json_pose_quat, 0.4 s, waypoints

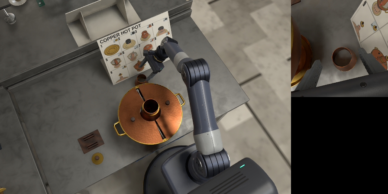R 633 14 882, 0 58 -81, 100 -1 0, 78. Base. Camera 56 339 2195, 32 -19 -93, -45 -89 3
{"arm": {"position": [0.633, 0.014, 0.882], "rotation": [0.217, -0.678, -0.668, -0.217], "gripper": 0.078}, "base": [0.000, 0.000, 0.000]}

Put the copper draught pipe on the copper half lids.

{"arm": {"position": [0.632, 0.028, 0.828]}}
